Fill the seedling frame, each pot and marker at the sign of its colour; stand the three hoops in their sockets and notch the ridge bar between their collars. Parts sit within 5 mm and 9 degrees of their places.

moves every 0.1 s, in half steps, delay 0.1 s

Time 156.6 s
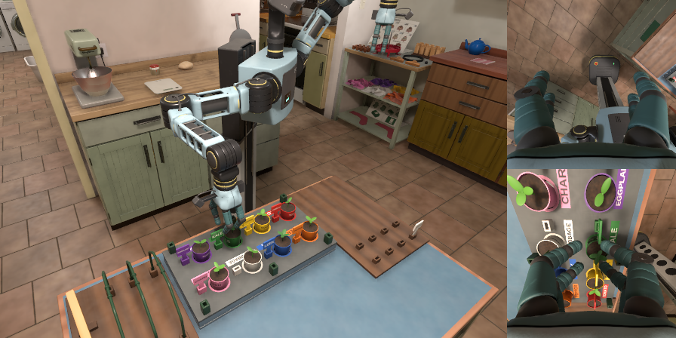C535 R488655405500600499443501582024t519480631i519520631m481520631r481480631e444602466 L623574566500600500464500407111t519566631i519434631m481434631r481566631e583545626

R646490521499500498500
R646496521e557498422
R647498522e566502420
R646500521498500497500e576506421
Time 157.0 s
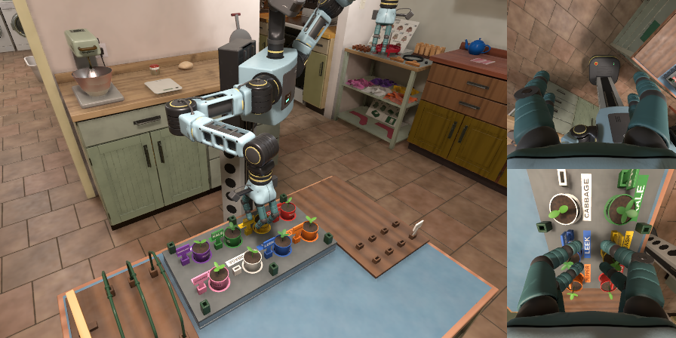C535 R511654408500600499443501582024t519480631i519520631m481520631r481480631e452602454 L623574566500600500464500407111t519566631i519434631m481434631r481566631e583545626

R646500521
R646500521498502497500
R646500521
R647500522
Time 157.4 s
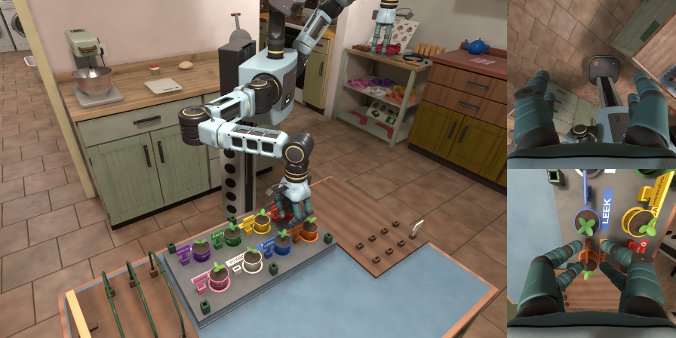C535 R534654410501600498443502582024t519480631i519520631m481520631r481480631e466601442 L623574566500600500464500407111t519566631i519434631m481434631r481566631e583545626

R647500522498500497500
R647502522
R646502521
R646500521498500497500
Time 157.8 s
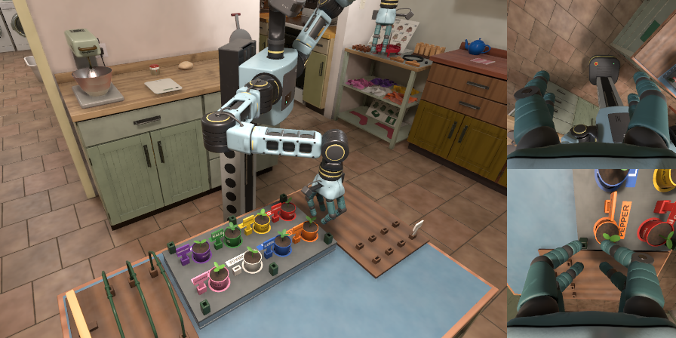C535 R554654413501600498444503583024t519480631i519520631m481520631r481480631e480601434 L623574566500600500464500407111t519566631i519434631m481434631r481566631e583545626

R646500521495500496500
R646500521e638498489 Le500500497
R646502521e640496500
R646502521
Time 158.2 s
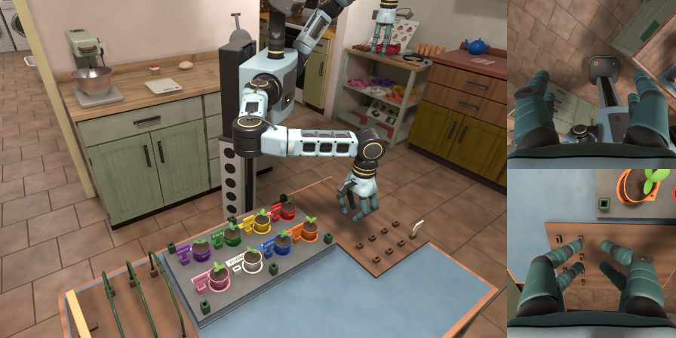C535 R580655416502600496444504583024t519480631i519520631m481520631r481480631e506601430 L623574566500600500464500407111t519566631i519434631m481434631r481566631e583545626

R646502521498502497500
R646506521
R644510519
R642516519495500496500
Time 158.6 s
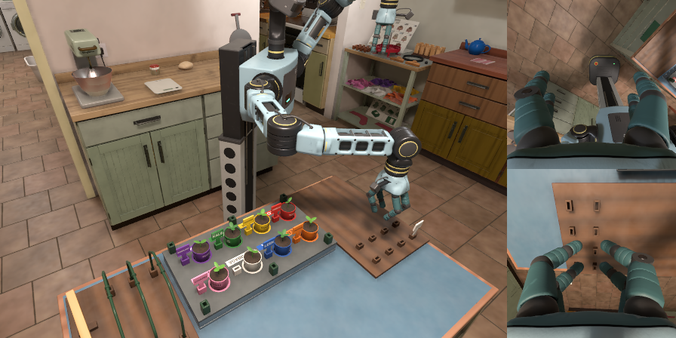C535 R600655419502600496444504583024t519480631i519520631m481520631r481480631e523601433 L623574566500600500464500407111t519566631i519434631m481434631r481566631e583545626

R636524518
R615536516
R585544512
R550536508
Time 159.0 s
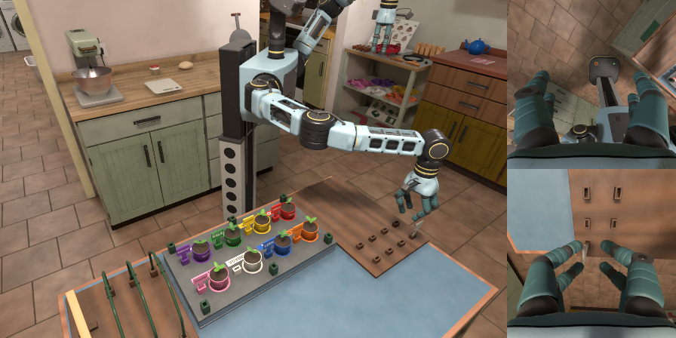C535 R624660422503600495444506583024t519480631i519520631m481520631r481480631e551603448 L623574566500600500464500407111t519566631i519434631m481434631r481566631e583545626

hold
hold
R498502497
hold
